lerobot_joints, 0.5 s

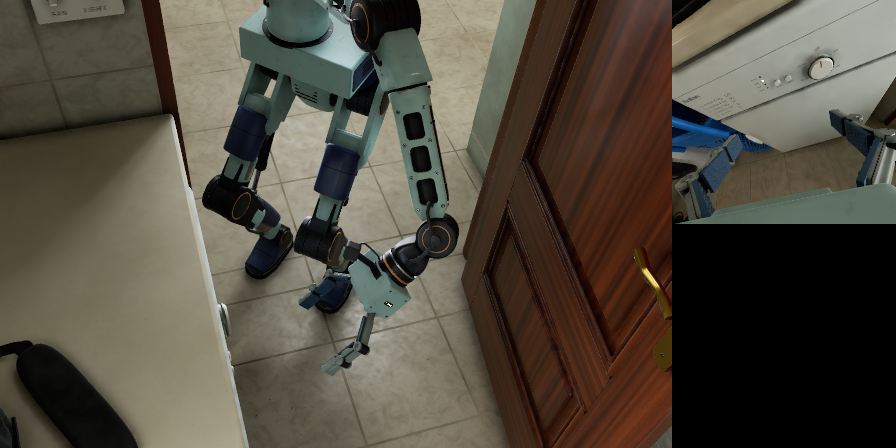R joints -54 69 -4 67 -56 60 -42, 579 356 766, 60 -46 -65, -70 -70 -15, 138. Torso joints 305. Camera 1127 650 1835, -57 -28 -77, -48 88 4
{"j1.pos": -54.0, "j2.pos": 69.1, "j3.pos": -3.8, "j4.pos": 66.9, "j5.pos": -55.9, "j6.pos": 60.0, "j7.pos": -41.6, "grip.pos": 100, "t1.pos": 304.5}

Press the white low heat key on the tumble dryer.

{"done": true}
